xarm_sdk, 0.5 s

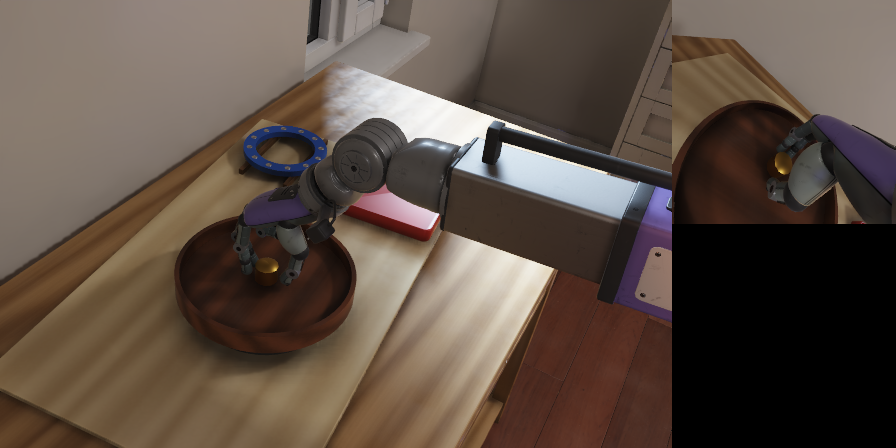R 755 -185 852, -1 1 -100, 98 -20 -2, 36, tips 15 22 122, 24 73 123, 6 73 123, -9 31 76, -18 32 68. Base. Camera 572 487 1484, 12 -77 -62, -97 -23 10
arm.set_servo_cartesian([755.4, -184.8, 851.6, -179.1, -0.4, 78.5])
arm.set_gripper_position(327)
arm.move_thumb(15.1, 22.0, 121.9)
arm.move_index(23.6, 72.9, 122.8)
arm.move_middle(6.4, 72.8, 122.9)
arm.move_ring(-8.8, 30.7, 76.3)
arm.move_little(-18.3, 31.8, 68.1)
base.move(0.0, 0.0, 0.0)

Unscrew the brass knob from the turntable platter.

arm.set_servo_cartesian([756.6, -183.4, 853.0, -179.9, -0.1, 12.5])
arm.set_gripper_position(328)
arm.move_thumb(15.1, 22.1, 121.9)
arm.move_index(23.6, 73.0, 122.7)
arm.move_middle(6.7, 72.5, 123.0)
arm.move_ring(-9.1, 30.8, 77.3)
arm.move_little(-18.3, 32.6, 70.7)
